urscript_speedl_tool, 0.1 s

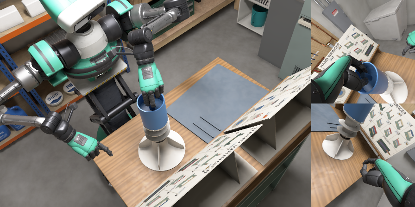R -355 932 493, 0 100 0, 93 0 -36, 0, tips 33 78 94, 29 110 121, 5 41 64, -10 38 59, -22 38 55. L -111 739 586, 2 100 -2, -16 3 99, 12, tips 15 -32 124, 24 -59 125, 6 -61 125, -10 -43 56, -22 -42 51. Base. Camera 1964, -10 79 61, 99 12 0

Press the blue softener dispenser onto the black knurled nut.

speedl(in_tool([0.000, 0.000, 0.000, 0.00, 0.00, 0.00]), a=5) # right
rq_move(255) # right
set_thumb([0.000, 0.000, 0.000]) # right
set_index([0.000, 0.000, 0.000]) # right
set_middle([0.000, 0.000, 0.000]) # right
set_ring([0.000, 0.000, 0.000]) # right
set_little([0.000, 0.000, 0.000]) # right
speedl(in_tool([0.002, -0.002, 0.026, 0.00, 0.00, 0.00]), a=5) # left
rq_move(255) # left
set_thumb([0.000, 0.000, 0.000]) # left
set_index([0.000, 0.000, 0.000]) # left
set_middle([0.000, 0.000, 0.000]) # left
set_ring([0.000, 0.000, 0.000]) # left
set_little([0.000, 0.000, 0.000]) # left
set_base([0.000, 0.000, 0.00])
